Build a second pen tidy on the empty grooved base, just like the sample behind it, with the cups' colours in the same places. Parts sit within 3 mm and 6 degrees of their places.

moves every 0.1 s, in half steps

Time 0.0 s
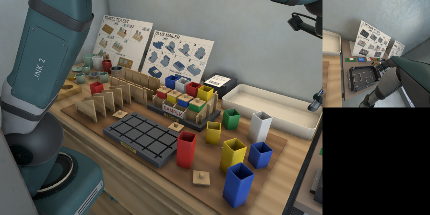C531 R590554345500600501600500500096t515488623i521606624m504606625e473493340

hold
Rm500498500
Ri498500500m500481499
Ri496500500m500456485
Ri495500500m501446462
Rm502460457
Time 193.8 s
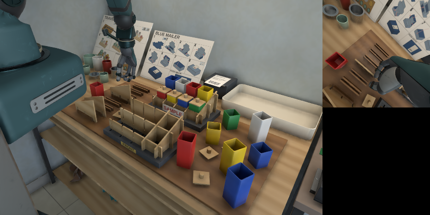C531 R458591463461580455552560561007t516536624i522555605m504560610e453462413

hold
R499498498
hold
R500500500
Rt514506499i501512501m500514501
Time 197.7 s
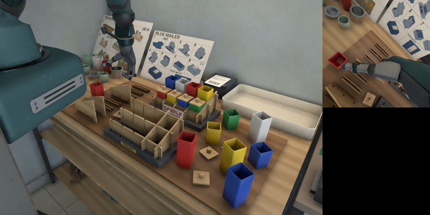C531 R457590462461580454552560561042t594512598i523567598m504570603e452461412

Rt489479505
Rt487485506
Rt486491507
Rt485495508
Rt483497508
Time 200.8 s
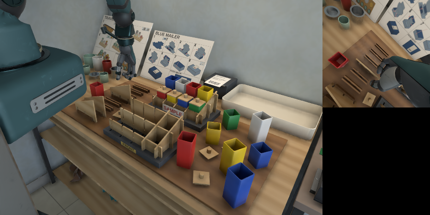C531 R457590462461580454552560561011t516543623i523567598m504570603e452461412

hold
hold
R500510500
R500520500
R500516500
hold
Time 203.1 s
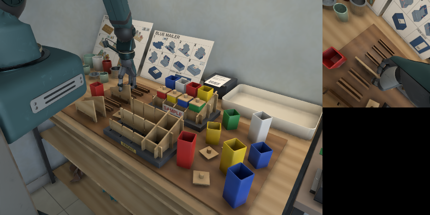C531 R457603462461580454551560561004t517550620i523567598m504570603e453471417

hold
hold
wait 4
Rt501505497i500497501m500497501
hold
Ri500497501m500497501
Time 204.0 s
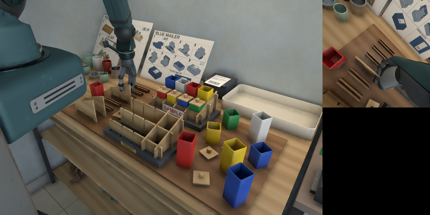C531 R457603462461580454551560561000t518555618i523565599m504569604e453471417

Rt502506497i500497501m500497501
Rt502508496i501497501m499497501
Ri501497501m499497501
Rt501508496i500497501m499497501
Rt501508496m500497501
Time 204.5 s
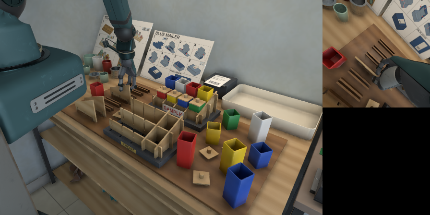C531 R457603462461580454551560561000t519553619i524563601m503567606e453471417

hold
hold
R500488500
R500474500
R500462500
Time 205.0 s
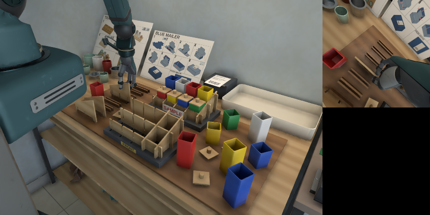C531 R457600462461580454551560561000t519552619i523563601m503566606e453469416

R500460500
R500472500
hold
hold
hold
R507480488500492500500
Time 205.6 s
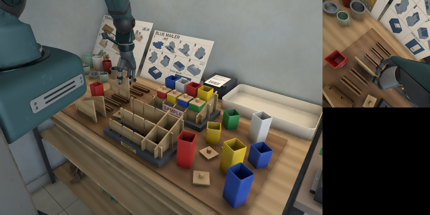C531 R457595462461580454551560561000t519552619i523563601m503566607e453465414

R514458474500480500500
R526444452500462500500
R537442433500446500500
R546446420500436500500
R548452413498432501500
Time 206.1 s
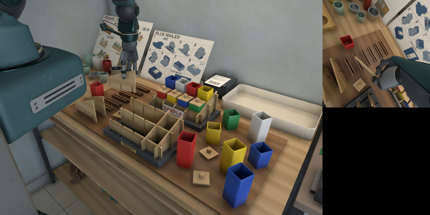C531 R466582448481580444526559576000t519552619i523563601m503566607e455451405

R548458413498430501500
R548464413498430501500
R547468414498430501500
R548472416498430501500
R547476414498430501500
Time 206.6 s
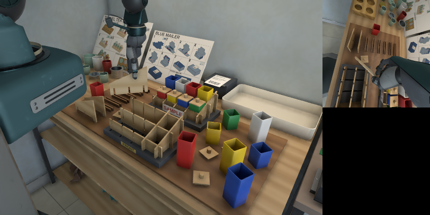C531 R479573426518580443476560576000t519552619i523563601m503566607e459439391

R547482414498430501500
R545494416498432501500
R542506422500438500500
R532524446500456500500
R516534470498476501500
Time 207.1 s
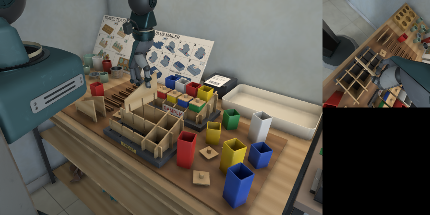C531 R491573406546580461440560553000t519552619i523563601m503566607e464434382

R505526490498490501500
R502510499
hold
hold
R500502500
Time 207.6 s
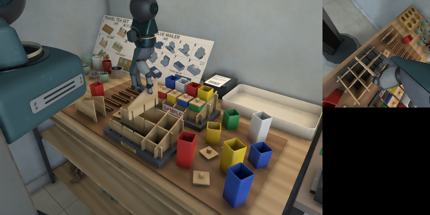C531 R492576405547580463437560549000t519552619i523563601m503566607e466436384

hold
hold
hold
R500504500
R499510498
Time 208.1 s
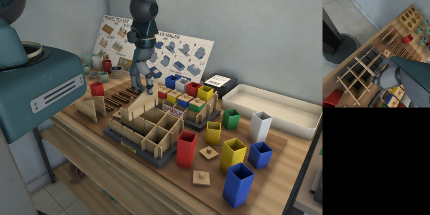C531 R492577405547580463437560549000t519552619i523563601m503566607e466437384

R499514498
R500516500
R500518500
R500520500
R500522500
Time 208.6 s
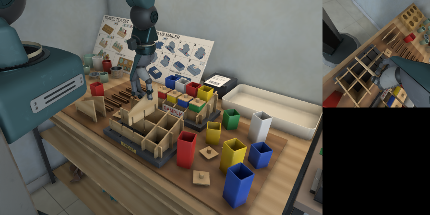C531 R492582405547580463437560549000t519552619i523563601m503566607e468440387

R500526500
R500528500
R500526500
R500516500
R500506500
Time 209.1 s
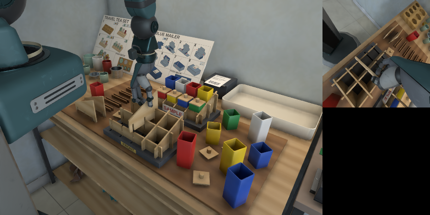C531 R492587405547580463437560549000t519552619i523563601m503566607e471444390

hold
hold
R500510500
R502522499
R502528499
R500528500
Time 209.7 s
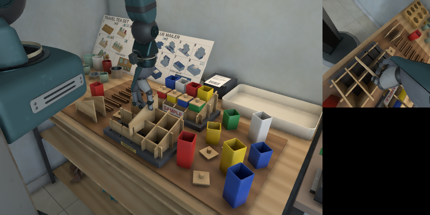C531 R492591405547580463437560549000t519552619i523563601m503566607e473447392

R500522500
R500518500
R500516500
R500518500
R500520500
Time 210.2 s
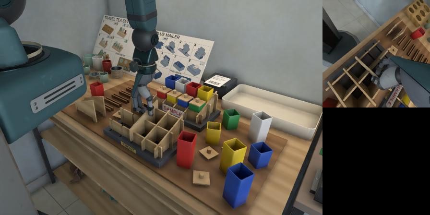C531 R492596405547580463437560549000t519552619i523563601m503566607e475452395

R500524500
R500520500
R500516500
hold
hold
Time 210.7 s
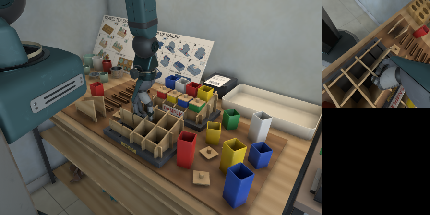C531 R492601405547580463437560549000t519552619i523563601m503565607e476455397

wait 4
Rt497486505i500499500m500499500
hold
Rt496486505
Rt498491502i500501500m500501500
Rt500498500
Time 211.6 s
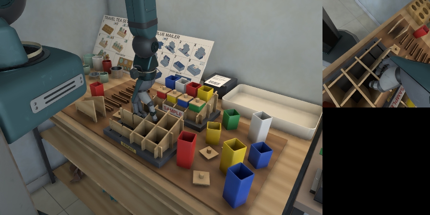C531 R492601405547580463437560549012t515537625i523562601m503565607e476456397

Rt501502499
Rt500502500
Rt500501500
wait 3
R498494501
R497484502
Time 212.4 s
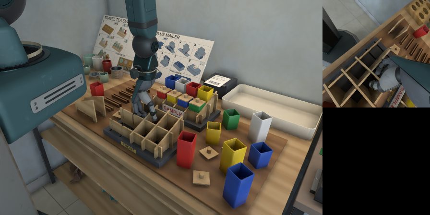C531 R492601405547580463437560549011t515538624i523563601m503566607e476455397

R495464503500502500500
R492448505500506500500
R473436518502524499500
R451436532500544500500
R436448542500558500500
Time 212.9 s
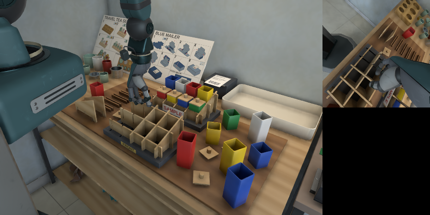C531 R486587408541580456447560560011t515538624i523563601m503566607e468444393

R430464546498564501500
R428476547498564501500
R428484547500566500500
R428490547500566500500
R428494547500566500500
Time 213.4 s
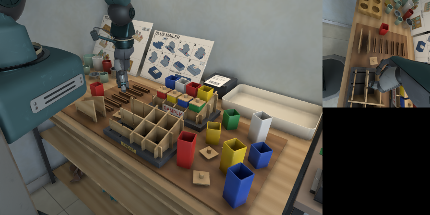C531 R466581420509580441488560579011t515538624i523563601m503566607e455441395

R428498547500566500500
R428502547500566500500
R425508547500566500500
R427516545500566500500
R433528544502562499500
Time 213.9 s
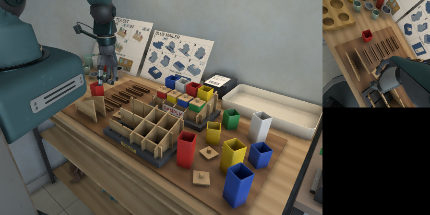C531 R445582433474580445534561572011t515538624i523563601m503566607e445444401

R441540538502554499500
R463546524500534500500
R485544510500514500500
R499528503
R500510500
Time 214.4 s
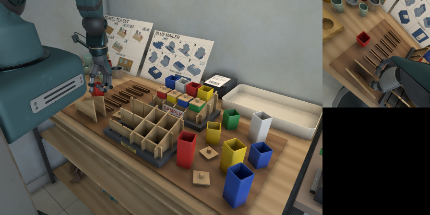C531 R437592439461580454552561561011t515538624i523563601m503566607e441452408

hold
hold
R502500499
hold
hold
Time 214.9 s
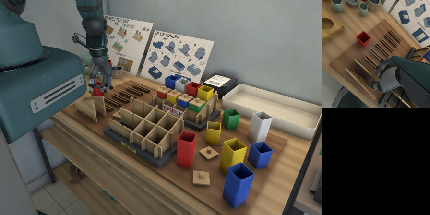C531 R437592439461580454552560561011t515538624i523563601m503566607e441452408

hold
R500518500
R498534501
R498540501
R499538498
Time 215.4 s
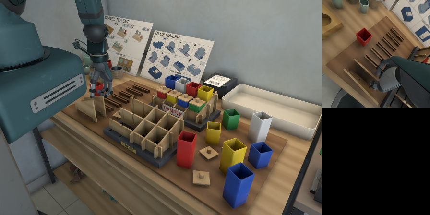C531 R436598439461580454552560561011t515538624i523563601m503566607e441456411

R497530495
R497520495
R497510495
hold
R500500500
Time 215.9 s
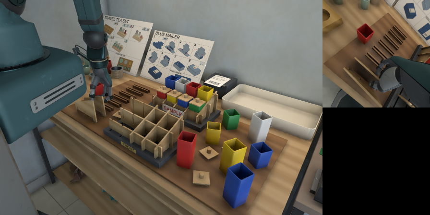C531 R436603438461580454552560561011t515538624i523563601m503566607e441460413

hold
Rt502511496
Rt502514495
Rt502513495
Rt502510496
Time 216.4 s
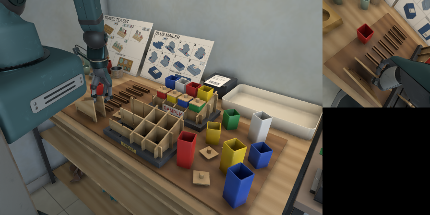C531 R436603438461580454552560561000t518551620i523563601m503566607e441460413

Rt502508496
Rt502512493
Rt502512493m500499500
Rt502512493
Ri500499500
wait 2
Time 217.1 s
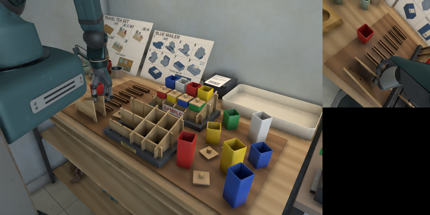C531 R436603438461580454551560561000t518553619i523564601m503567606e441460413

R500488500
R500474500
R500462500
R499460498
R500474500t501504498
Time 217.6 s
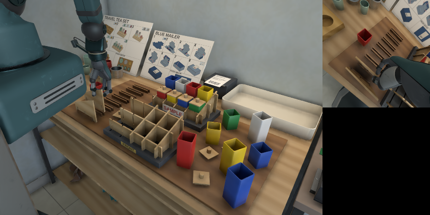C531 R436595438461580454552560561000t518553619i523564601m503567606e441454410

R500490500t501505498
Rt501507497
R500500500
R502496499500498500500
R508478495500490500500t500509496
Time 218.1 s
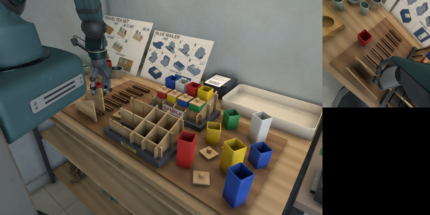C531 R436594438462580453551560562000t518553619i523564601m503567607e441453409

R520458490500480500500
R539446479500462500500
R554442469500444500500
R562446464500434500500
R564454463498432501500
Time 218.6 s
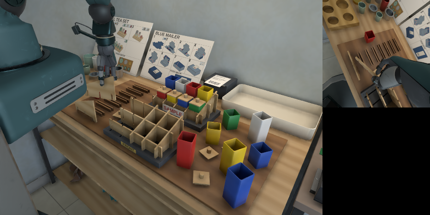C531 R449580430485580442520560578000t518553620i523564601m503567607e446443400

R564460463498432501500
R562464464498432501500
R564468466498432501500
R562472464498432501500
R564478466498430501500
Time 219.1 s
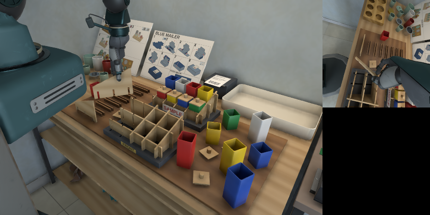C531 R467572421521580444471560574000t518553620i523564601m503567607e452436391

R562484464498430501500
R562492464500432500500
R557504467500436500500
R542522477498454501500
R523534487498474501500
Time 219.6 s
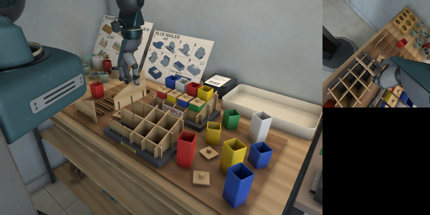C531 R481572414545580460439560551000t518553620i523564601m503567607e458435386

R508526497500490500500
hold
hold
hold
R500500500
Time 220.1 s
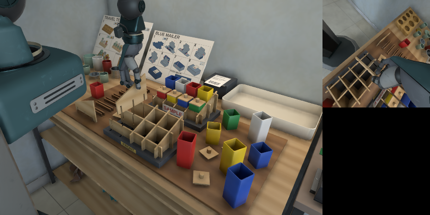C531 R482576413547580462437560549000t518553620i523564601m503567607e460437388

hold
hold
R499506498
R497512499
R497514499
R500514500
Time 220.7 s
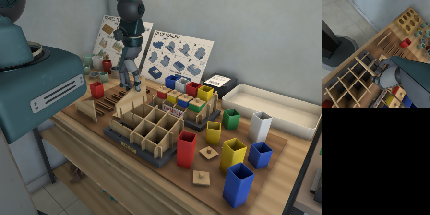C531 R482578413547580462437560549000t518553620i523564601m503567607e461438389

R500518500
R500522500
R500524500
R500526500
R500528500
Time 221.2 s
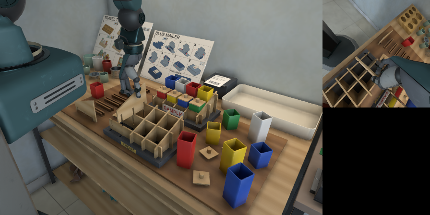C531 R482583413547580462437560549000t518553620i523564601m503567607e463442393

R502528499
R502516499
R500506500
hold
hold
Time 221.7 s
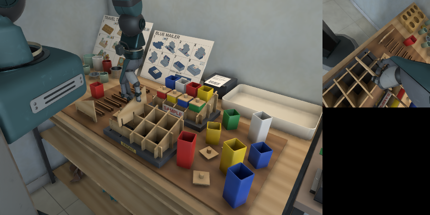C531 R482587413547580462437560549000t518553620i523564601m503567607e464445396

R502510499
R502522499
R502528499
R500528500
R499522498
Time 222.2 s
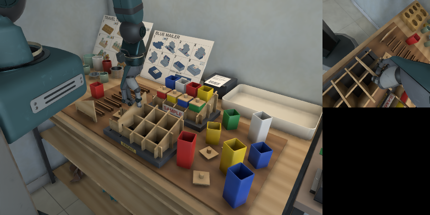C531 R482593413547580462437560549000t518553620i523564601m503567607e466449398

R500518500
R500516500
R500518500
R500522500
R500524500
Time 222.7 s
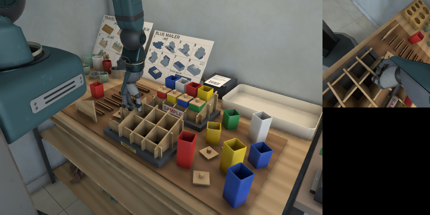C531 R482598413547580462437560549000t518553620i523564601m503567607e467453401

R501520502
R501516502
R500508500
hold
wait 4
Rt498486505i500499500m500499500
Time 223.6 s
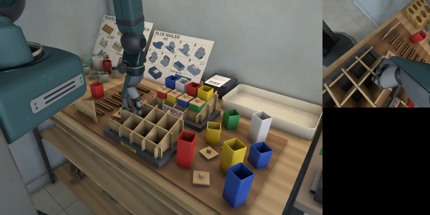C531 R482601413547580462437560549000t518553620i523564601m503567606e468456403

Ri500499500m500499500
Rt499486505i500501500m500501500
Rt499493502i500501500m500501500
Rt500500499
Rt500503499
hold
Rt500502500
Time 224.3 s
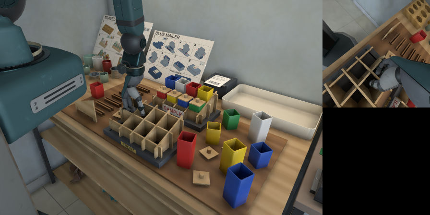C531 R482601413547580462437560549009t516541624i523564601m503567606e468456403

hold
hold
R498492501
R495482503
R489464505500508500500
R479448509500520500500t500499500
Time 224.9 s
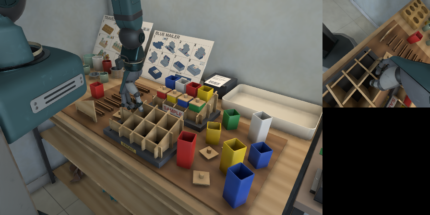C531 R481595414546580460439560551009t516542624i523564601m503567606e466453401

R459446515500540500500t499498500
R439454521500558500500t499497500
R428466525500568500500
R427474524500570500500t500498500
R427482524500570500500
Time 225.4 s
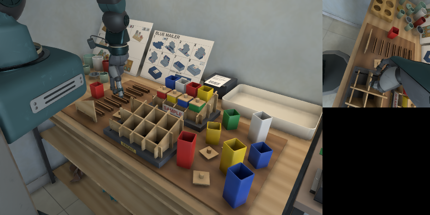C531 R465586418523580444470560574012t515539624i523564601m503567606e455444399

R427486524500570500500
R427490524500568500500
R427494524500570500500
R427498524500570500500
R427504527502570499500
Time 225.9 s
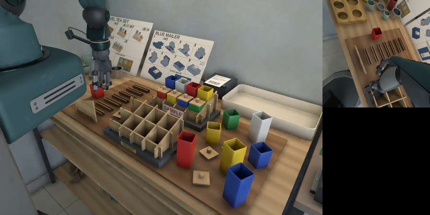C531 R442584425482580442524561576012t515538624i523564601m503567606e444442400

R428516525502568499500
R433528522500564500500
R455538515500544500500
R477542508502522499500
R494530502
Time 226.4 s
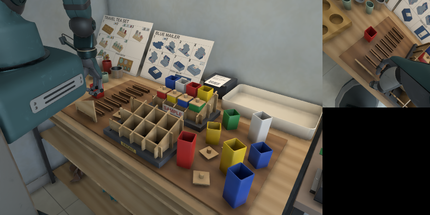C531 R429591430462580453551560561012t515538624i523564601m503567606e437448406

R500512500500502500500
R500500500
hold
hold
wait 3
R500516500
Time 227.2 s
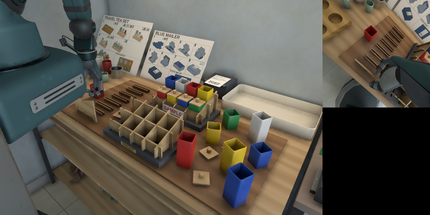C531 R429593430461580454552560561012t515538624i523564601m503567606e436449407

R500532500
R501540502
R500538500
R498530497
R494520494
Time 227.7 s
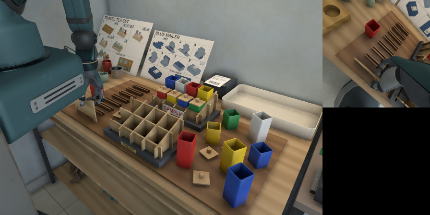C531 R429601430461580454551560561012t515538624i523564601m503567606e437457412

R497510495
hold
hold
R500500500
Rt501509498
Rt502513495
